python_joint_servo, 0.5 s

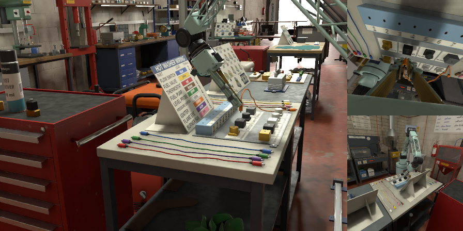R joints 28 43 91 -13 84 -24, 567 -363 967, -63 8 -78, -1 -100 -10, 14. Torso joints 45. Base. Camera 231 980 1315, 40 -87 -28, -91 -41 -3
arm.servo_j([0.481, 0.743, 1.588, -0.221, 1.464, -0.410])
arm.gripper.move(0.014)
torso.move(0.045)
base.move(0.000, 0.000, 0.000)

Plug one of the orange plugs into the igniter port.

arm.servo_j([0.480, 0.749, 1.598, -0.223, 1.439, -0.404])
arm.gripper.move(0.000)
